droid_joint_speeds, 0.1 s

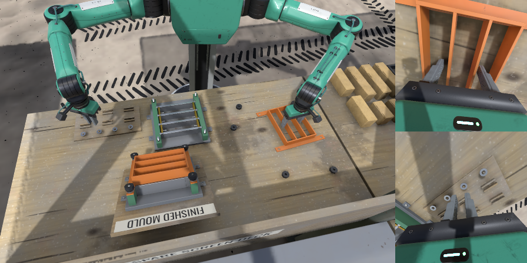R joints 96 66 -99 89 -87 87 -140, 603 -479 115, 0 0 -100, -29 -96 0, 16. L joints 84 66 -97 104 85 -79 -125, 548 399 24, 0 0 -100, 28 -96 0, 73. Torso joints 607. Base. Camera 1188 -58 953, -54 2 -84, 1 100 1

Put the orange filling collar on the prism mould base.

[0.00, 0.00, 0.00, 0.00, 0.00, 0.00, 0.00, 0.85, 0.00, 0.00, 0.00, 0.00, 0.00, 0.00, 0.00, 0.34, 0.000, 0.000, 0.000, 0.00]
